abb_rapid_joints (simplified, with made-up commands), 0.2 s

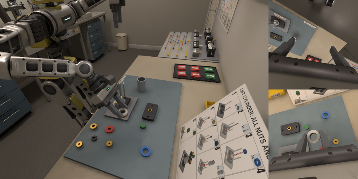R joints 83 88 -100 111 -129 48 56, 462 -458 129, 59 -16 -79, -27 -96 0, 38. L joints 113 8 -83 82 -69 102 -102, 403 -26 359, 0 0 -100, 0 100 0, 110. Torso joints 429. Base. Camera 553 -843 526, -8 80 -60, 100 7 -5
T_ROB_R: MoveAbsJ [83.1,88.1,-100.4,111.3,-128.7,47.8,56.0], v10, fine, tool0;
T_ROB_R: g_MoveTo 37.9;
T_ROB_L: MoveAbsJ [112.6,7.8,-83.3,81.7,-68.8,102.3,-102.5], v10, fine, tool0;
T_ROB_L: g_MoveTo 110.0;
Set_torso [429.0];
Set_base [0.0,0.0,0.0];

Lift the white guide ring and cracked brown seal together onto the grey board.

T_ROB_R: MoveAbsJ [77.2,85.1,-103.3,105.0,-134.6,39.1,60.6], v300, fine, tool0;
T_ROB_R: g_MoveTo 28.2;
